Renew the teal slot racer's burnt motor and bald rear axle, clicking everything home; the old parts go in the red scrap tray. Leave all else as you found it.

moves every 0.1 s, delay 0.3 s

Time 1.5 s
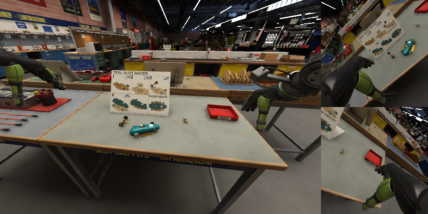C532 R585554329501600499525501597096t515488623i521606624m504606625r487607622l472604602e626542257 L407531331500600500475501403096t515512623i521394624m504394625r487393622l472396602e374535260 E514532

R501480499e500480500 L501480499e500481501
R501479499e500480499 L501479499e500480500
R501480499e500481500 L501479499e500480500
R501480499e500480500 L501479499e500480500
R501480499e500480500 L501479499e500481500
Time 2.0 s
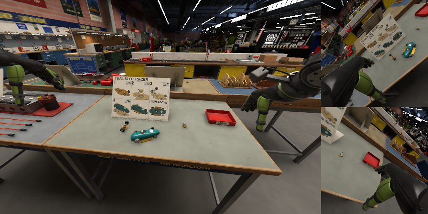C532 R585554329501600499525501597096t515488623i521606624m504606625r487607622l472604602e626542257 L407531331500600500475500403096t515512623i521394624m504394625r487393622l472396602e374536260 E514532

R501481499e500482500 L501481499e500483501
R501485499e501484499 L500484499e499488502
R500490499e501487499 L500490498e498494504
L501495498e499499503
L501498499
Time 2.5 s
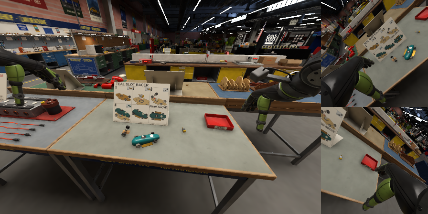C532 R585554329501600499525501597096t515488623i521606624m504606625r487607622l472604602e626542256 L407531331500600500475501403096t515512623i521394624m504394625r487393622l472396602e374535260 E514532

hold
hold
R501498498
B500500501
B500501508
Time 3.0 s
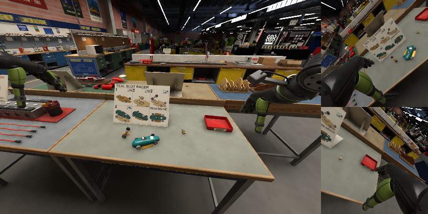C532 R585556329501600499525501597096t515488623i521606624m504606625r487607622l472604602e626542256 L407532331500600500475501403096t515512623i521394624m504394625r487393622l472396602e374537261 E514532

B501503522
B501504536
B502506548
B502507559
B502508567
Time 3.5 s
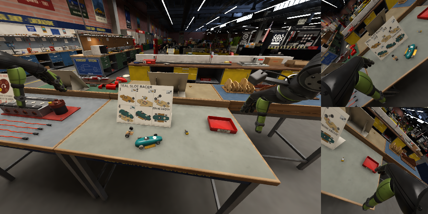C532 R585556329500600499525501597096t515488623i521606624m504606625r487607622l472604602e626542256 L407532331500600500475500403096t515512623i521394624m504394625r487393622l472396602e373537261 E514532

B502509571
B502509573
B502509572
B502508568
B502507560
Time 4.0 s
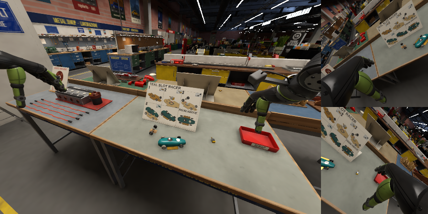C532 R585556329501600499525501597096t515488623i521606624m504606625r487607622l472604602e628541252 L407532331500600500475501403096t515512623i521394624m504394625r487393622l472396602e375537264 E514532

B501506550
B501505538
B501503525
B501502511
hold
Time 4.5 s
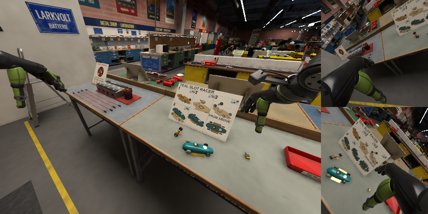C532 R585556329501600499525501597096t515488623i521606624m504606625r487607622l472604602e627541254 L407532331501600500475501403096t515512623i521394624m504394625r487393622l472396602e375537263 E514532

hold
hold
hold
hold
hold
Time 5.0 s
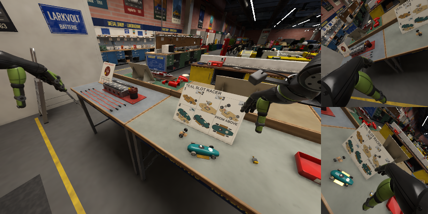C532 R585556329501600499525501597096t515488623i521606624m504606625r487607622l472604602e626541256 L407532331500600500475501403096t515512623i521394624m504394625r487393622l472396602e374537261 E514532

L501502501500500499500
L500507505499499498500
L500513510498498497500
L501519514498498495500
L502525519497498493500e500520514
L506531524496498493500e502520516
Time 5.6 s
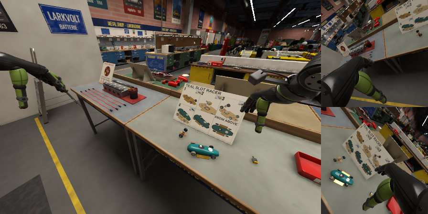C532 R585556329501600499525501597096t515488623i521606624m504606625r487607622l472604602e626541256 L407535333503600499476500403096t515512623i521394624m504394625r487393622l472396602e374540263 E514532

L511537527495498493500e504525522
L518543530494499493500e507531528
L526546533494500493500e511531531
L536547534494501494500e516530534
L545547533494502495500e521529537
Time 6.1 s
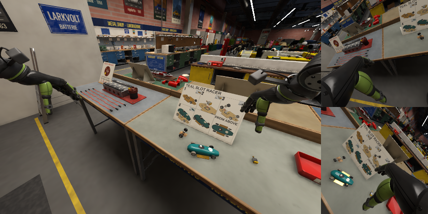C532 R585556329501600499525501597096t515488623i521606624m504606625r487607622l472604602e627541256 L410552346516598492480495402096t515512623i521394624m504394625r487393622l472396602e376554275 E514532

L555543531495503496500e526528538
L564540529497505497500e532526540
L571536526499506499500e537524539
L578533522500507500500e541519538
L583528516501509501500e544514536
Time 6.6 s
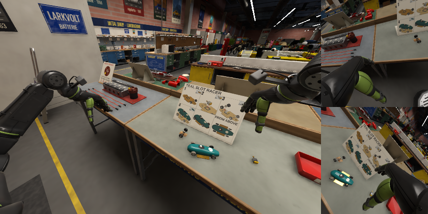C532 R585556329501600499525501597096t515488623i521606624m504606625r487607622l472604602e627541256 L430575362525595480476486404096t515512623i521394624m504394625r487393622l472396602e385566290 E514532

L586523509503510502500e547511533
L587518503505510503500e549506530
L585514498506510504500e550501527
L580510493507511505500e550498523
L575506488509511505500e548497518
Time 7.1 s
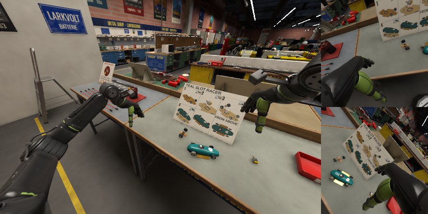C532 R585556329501600499525501597096t515488623i521606624m504606625r487607622l472604602e626541255 L477595373520595475460485410096t515512623i521394624m504394625r487393622l472396602e413576314 E514532

L568504486509510504500e545495514
L562503484509509504500e542492511
L554501483509509503500e537491508
R499499499 L545499484508508503500e532492505
L536499486507506502500e527494503
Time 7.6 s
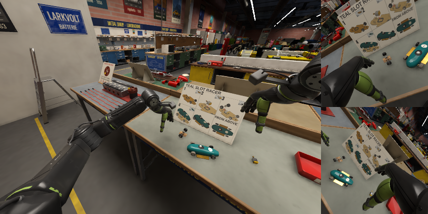C532 R584556329501600499525501597096t515488623i521606624m504606625r487607622l472604602e626541255 L514600370508598484445491417096t515512623i521394624m504394625r487393622l472396602e434574322 E514532

L527499488506505501500
L518499491505504501500
L510499494
L504499497501501500500
hold
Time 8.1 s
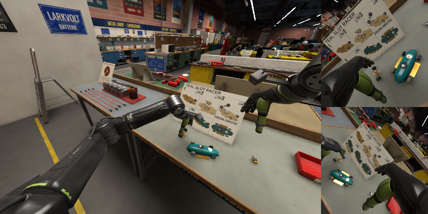C532 R584556329500600499525501597096t515488623i521606624m504606625r487607622l472604602e626541256 L539600363500600498434499425096t515512623i521394624m504394625r487393622l472396602e451570325 E514532

hold
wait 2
L498498499
L497498498
hold
L498498499
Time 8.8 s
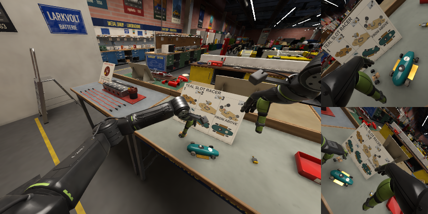C532 R584556329500600499525501597096t515488623i521606624m504606625r487607622l472604602e626541256 L541600362500600500433500426096t515512623i521394624m504394625r487393622l472396602e453570325 E514532

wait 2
E496501
E477506
E446514
E412522
E387529
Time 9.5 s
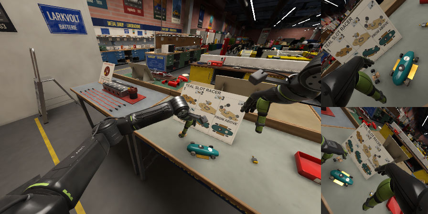C532 R584556329500600499525501597096t515488623i521606624m504606625r487607622l472604602e626541256 L540600362500600500433500425096t515512623i521394624m504394625r487393622l472396602e452570325 E514532

E377532
E384530
E408524
E443514
hold
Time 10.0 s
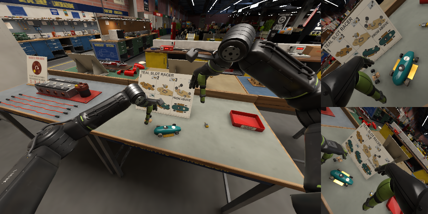C539 R524554358501600499474501597096t515488623i521606624m504606625r487607622l472604602e597539315 L470597365500600500479500402096t515512623i521394624m504394625r487393622l472396602e411567289 E485540

hold
hold
hold
hold
hold
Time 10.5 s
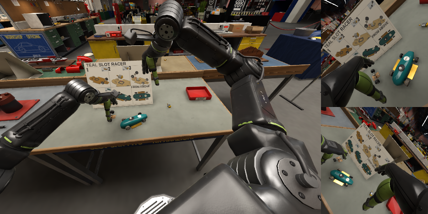C543 R491552361501600500450501587096t515488623i521606624m504606625r487607622l472604602e572538338 L436596353500600500505500400096t515512623i521394624m504394625r487393622l472396602e400566265 E470543

hold
Rr500499500
Ri501500500m501500500r500480501l501492504
Ri502500500m502500500r501448487l503463506
Ri502500500r502439457l507439486
Rr502461448l506449460
Rr502488463l504476457
Rr501499489l500497473
Rr500500498l500501490
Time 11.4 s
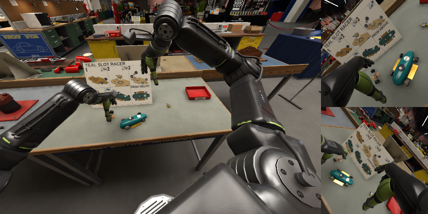C543 R491552361501600500450501586096t515488623i523605624m506606625r489552605l475562606e572538338 L436596353500600500505500400096t515512623i521394624m504394625r487393622l472396602e399566265 E470543

Rr500500498l500500496
Rr500500496 Lt517491502i501493497m500497500
Rr500500498l500500499 Lt548461497i502480490m500484497r499493498l499498499
Rr500500499 Lt558431479i504471482m500471491r498479491l496494496
Lt535414459i505470476m500463482r497474486l492488490
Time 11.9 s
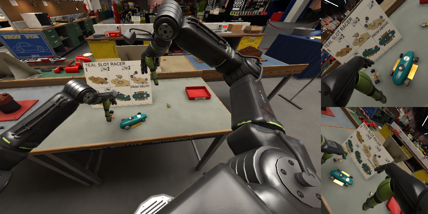C543 R491552361501600500450501586096t515488623i523606624m506606625r490540569l479539561e572538338 L436596353500600500505500400096t515512623i521394624m504394625r487393622l472396602e399566265 E470543

Lt496424456m500472481r496474481l491486488
Lt481454472l492487487
Lt485479486i500497496m501495494r499494495l496495495
Lt492493496i501502502m501507507r500501502l498498497
Lt494506509i502508508m500547524r501528518l501509507
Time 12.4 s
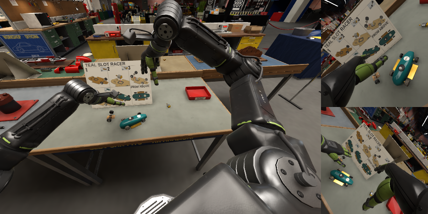C543 R491552361501600500450501586096t515488623i523606624m506606625r490540566l478539560e572538338 L436596353500600500505500400047t575419588i526361602m504353608r484365607l465385595e399566265 E470543

Lt488514516i503517513m500596505r505580512l506545517
Lt480520516i502523514m501597456r507598470l515577495
Lt480516511i501516509m502556438r505566442l515568460
Lt486509503i500508504r502521452l518531454
Li500504502m500500487l504504472
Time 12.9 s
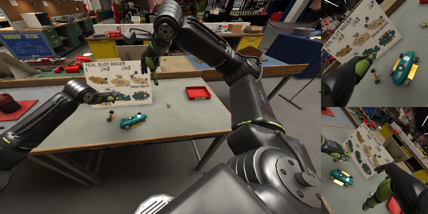C543 R491552361501600500450501586096t515488623i523606624m506606625r490540566l478539560e572538338 L436596353500600500505500400003t554405585i528371611m504404627r485397621l463396600e399566265 E470543

Lt499502501m500499496r500500495l499500490
R499501498t500505501i500493501m500494500 L501500497t500502501i500502500r500499495l500499496
R494512499t500512501i500487501m500488500 L510502490501501502500t500501500i500501500
R488525499t500508501i501493501m500488500 L520504482503501505500
R482536499500499500500t500506500i501496500m500495500 L528506475504502508500e500503499
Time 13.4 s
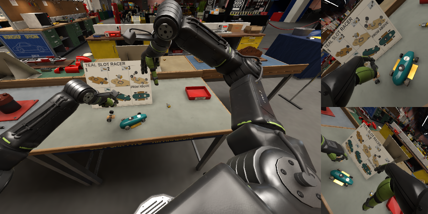C543 R491552361501600500450501586096t515488623i523606624m506606625r490540566l478539560e572538338 L436596353500600500505500400000t533421594i529389622m506460565r490463562l478463556e399566265 E470543

R479542499t500503500 L532507471504502508500
R479545499500499501500t500514501i499492500m500495500r500501498l501500498 L533511471504502508500
R479545499501498501500t500506501i499498500m500496500r500500499l501500499 L531515473503502507500
R479545499t500515500i499493500m500491499r500500498l500501498 L525520478502501504500
R478544499500499500500t500494499i500503500m501502500r500500501l500500501e485517503 L516524485
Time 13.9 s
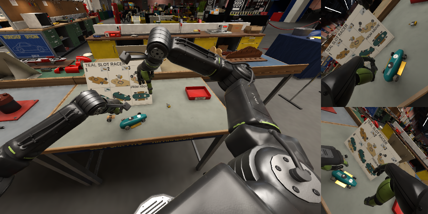C543 R482570361501600499449501586078t515500624i524593626m506594625r490540566l478539560e568546340 L449600342488599506502507400000t533421594i529390621m506459564r490462558l478462554e400570264 E470543

R478544500500499500500 L508523491
R478543500 L503517496
R479539499m500501500 L501509498
R480533499 L500504498
R486525499
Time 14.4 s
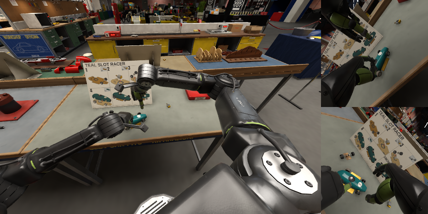C543 R471595362501600499446501584074t515503624i523592626m507592625r490540566l479539559e560557341 L459611334483598509500509400000t533421594i529390621m506459564r490462558l478462554e403577264 E470543

R493520498
R498511499 L500499499
R499503499
R500500499
hold
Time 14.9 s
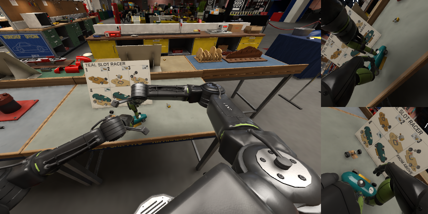C543 R464610362501600500447501585076t515501624i523592626m507592625r490540566l479539560e554564341 L459613334483598509501509400000t533421594i529390621m506459564r490462558l478462554e403578264 E470543

hold
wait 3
R499497497
hold
hold
hold
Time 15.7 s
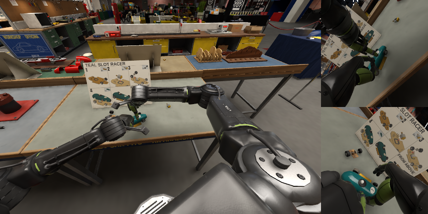C543 R463612362500600500447500585076t515501624i523592626m507592625r490540566l479539560e554564341 L459613334483598509501509400000t533421594i529390621m506459564r490462558l478462554e403578264 E470543

R500507498 L499508498500500501500
R501515496e502505499 L498517497e500505497
R501518496e502505499 L498519497500499500500
R501515496500500501500 L498516497
R501513497 L499512498
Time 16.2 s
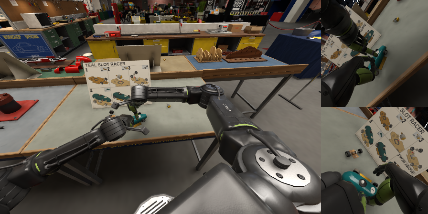C543 R463612361500600500447500585076t515501624i523592626m507592625r490540566l479539560e554565341 L459615334483598509500509400000t533421594i529390621m506459564r490462558l478462554e403578264 E470543

R500511497 L500509499
R500509498 L500508498499500501500
R500506499 L500507496
R500503499 L500506496499500500500
L499506496498500500500
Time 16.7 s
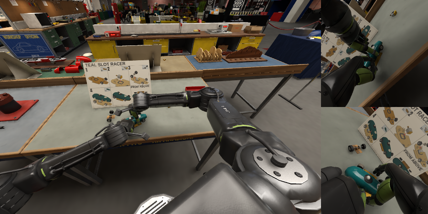C543 R464621360500600500446500584076t515501624i523592626m507592625r490540566l479539560e555568340 L458623334482598508501509400000t533421594i529390621m506459564r490462558l478462554e403582262 E470543

L499508496
L499510497497500501500
L499510497i501504502
Li501506502
Li502507502
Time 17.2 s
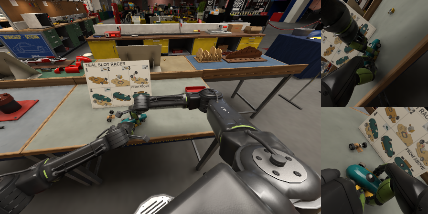C543 R464623360500600500446500584076t515501624i523592626m507592625r490540566l479539560e554569341 L458626333482598508501508400000t533421594i528386620m506459564r490462558l478462554e404583262 E470543

Li502508503
hold
Li503508503
R500499500 Li503509503
Li503510504
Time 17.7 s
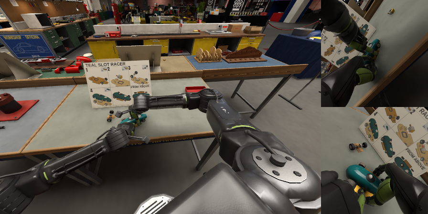C543 R463623360500600500446500584076t515501624i523592626m507592625r490540566l479539560e554569341 L458626333482598509501509400000t533421594i528386619m506459564r490462558l478462554e403584261 E470543

L499508498
Li503511504
Li503512504
Li502513504
Rt500513500i500490500m500488500 Li502513504
R501499500 L499509497494500501500i502514504
Rt500512500i500490500m500488500
Rt500510500i500489500m500488500 Li502514504
Rt500510500i500489500m500498500
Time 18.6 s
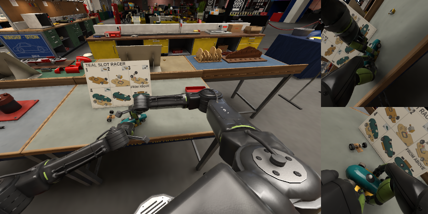C543 R463623360500600500446500584063t515508624i523587626m507586625r490540566l479539560e554569340 L458626333482598509501510400000t533421594i529388620m506459564r490462558l478462554e403584261 E470543

Rt500501500i500499499m500499499 Li502515505
Rt501510498i500495499m499493498r500500499l500500499
Rt502523495i499488498m499486497r500500497l500500497 Li501515505
Rt503532491i499482497m499481495l501500497 Li501516505
Rr500500497
R500498499t503533490i498480496m500480494r500500497l501501498
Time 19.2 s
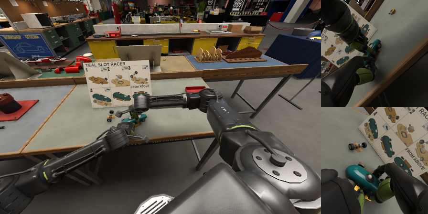C543 R464623361500600500447500584047t515518624i524580626m506579625r490540566l479539559e555569340 L458626333482598509502510400000t533421594i529388621m506459564r490462558l478462554e403584261 E470543

R500496499r500500497l500500498
R500494499r500500497l500500498 Li501516504
R499493499r500500497l500500498
R500493499 Li501517504
R500493499r500501498l500501498
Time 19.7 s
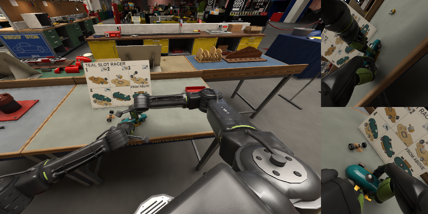C543 R464622360500600500446500584045t515518624i523579625m507578625r490540560l479539555e555569340 L458626333482598509502510400000t533421594i529389621m506459564r490462558l478462554e403584261 E470543

R500491500
R500489500 Li501518505
R500491499r499501499l500501499
R500495499
hold
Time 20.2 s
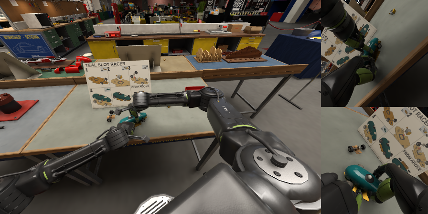C543 R464618360500600500446500584045t515518624i523578625m507577625r491541558l479540552e555567341 L458626333482598509502510400000t533421594i529389621m506459564r490462558l478462554e403584261 E470543

Rr500501499l500501499 Li500519505
hold
R503493499
R510482499
R522479498 Li500519505
R535485496
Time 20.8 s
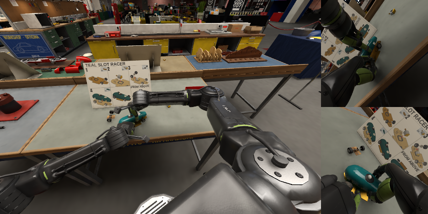C543 R464617360500600500446500584045t515518624i523578625m507577625r490542556l478542551e555567341 L458626333482598509502510400000t533421594i529389621m506459564r490462558l478462554e403584261 E470543

R545493496e545490491 L500508495495500501500i500520505
R549497497500499500500 L500504496496500501500
R549499496 L499500497497500501500
R549500495500499499500t500534490m499482495r500501500 L500497497499501500500
R546502495500499499500 L499488497
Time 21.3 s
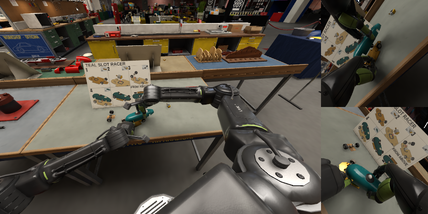C543 R478610360499600500447499585045t517518624i523578625m507577625r490542556l478542551e569562339 L458626333482598509502510401000t533421594i529389621m506459564r490462558l478462554e403584261 E470543

R542509495 L497475498i499514502e496484506
R533517497 L492471501498505499500i499495499
R523524498 L485483503497512498500i500487498
R512524498 L479494505496517497500i500487498
R504519498 L476497505496518497500i500489497
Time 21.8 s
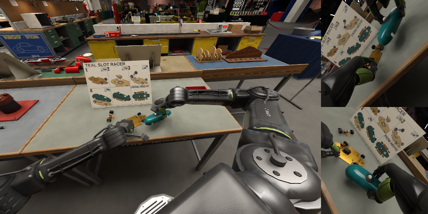C543 R504612358500600500445500584045t515518624i523578625m506577626r490543556l478542551e594559327 L457620333483598510501510401000t533422594i529409626m506459564r490462558l478462554e402581261 E470543

R501511499 L477498505496518497500i500493497
R500505499 L478498505496518496500i500495498
L478498505496518496500
L478498505496518497500
R500499499 L479498505497517497500
